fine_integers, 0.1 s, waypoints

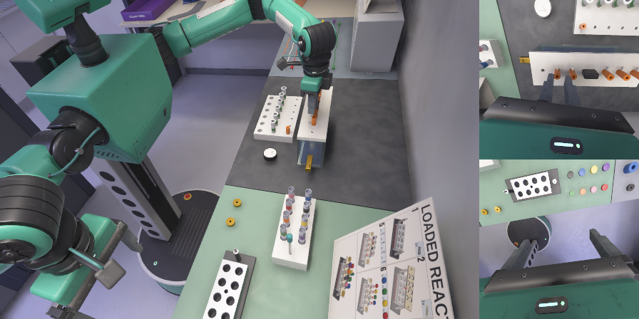R 381 -480 321, 0 0 -100, 0 -100 0, 110. L 627 140 210, 0 0 -100, 16 99 0, 20. Base. Camera 680 -546 748, -30 61 -74, 95 28 -15
38125,-48012,32068,-31392,0,32,11000,62714,13957,21043,-2540,-31288,16,1972,0,0,0

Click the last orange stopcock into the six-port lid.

38116,-47905,32110,-31404,-1,14,11000,62113,14458,21706,-4754,-31019,18,1972,-2,-38,-8
